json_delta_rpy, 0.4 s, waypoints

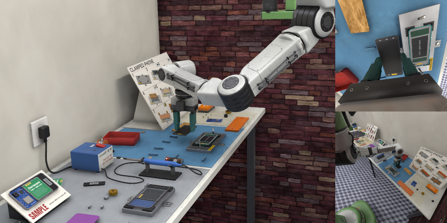R 791 16 880, 1 0 -100, -100 7 -1, 54. Base. Camera 195 1702 1448, 35 -90 -27, -93 -36 -4

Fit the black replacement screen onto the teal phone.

{"arm": {"position": {"x": -77.6, "y": 2.5, "z": 0.1}, "rotation": {"roll": 0.1, "pitch": 0.4, "yaw": 1.9}, "grip": 0.55}, "base": {"forward": 0.1, "left": 0.0, "turn_left": 0.0}}
